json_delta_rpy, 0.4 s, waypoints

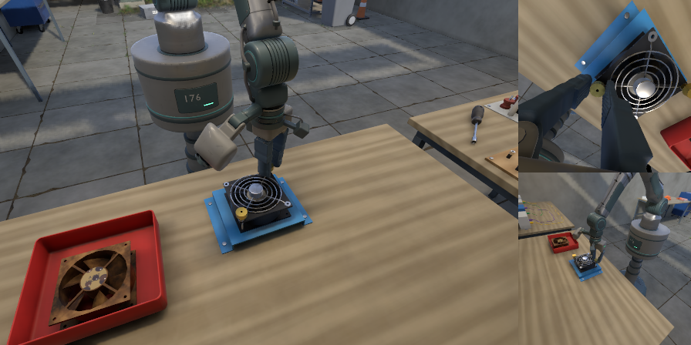R 611 53 80, -1 0 -100, 47 -88 0, 22. Camera 1027 -149 503, -67 30 -68, 40 92 1

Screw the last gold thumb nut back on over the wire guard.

{"arm": {"position": {"x": 2.1, "y": -1.9, "z": 0.8}, "rotation": {"roll": -0.1, "pitch": 0.1, "yaw": 2.0}, "grip": 0.42}}
